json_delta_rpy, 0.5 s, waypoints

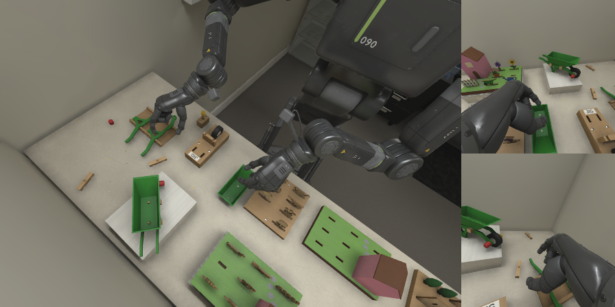R 381 -427 897, 47 5 -88, 62 -73 29, 37, tips 15 11 124, 15 83 125, 6 43 74, -10 40 66, -21 39 59. L 389 -150 916, 1 -56 -83, -100 -1 0, 13, tips 15 -27 124, 16 -67 126, 6 -43 75, -10 -40 66, -21 -39 60. Base. Camera 649 -136 1457, -47 -13 -87, -48 87 13

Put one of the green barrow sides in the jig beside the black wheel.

{"right": {"position": {"x": 46.9, "y": -44.0, "z": -29.7}, "rotation": {"roll": 15.0, "pitch": 3.9, "yaw": -29.0}, "grip": 0.38, "thumb": {"thumb_x": 0.0, "thumb_y": 0.1, "thumb_z": 0.0}, "index": {"index_x": 0.1, "index_y": 0.4, "index_z": 0.0}, "middle": {"middle_x": 0.0, "middle_y": 0.0, "middle_z": 0.1}, "ring": {"ring_x": -0.1, "ring_y": 0.3, "ring_z": -0.7}, "little": {"little_x": -0.1, "little_y": 0.1, "little_z": 0.5}}, "left": {"position": {"x": 0.1, "y": -0.1, "z": 0.4}, "thumb": {"thumb_x": 0.1, "thumb_y": 0.3, "thumb_z": 0.1}, "index": {"index_x": -0.1, "index_y": -0.1, "index_z": 0.0}, "middle": {"middle_x": -0.1, "middle_y": 0.0, "middle_z": 0.3}, "ring": {"ring_x": 0.0, "ring_y": 0.0, "ring_z": -0.2}}, "base": {"forward": 0.0, "left": -0.1, "turn_left": 0.0}}
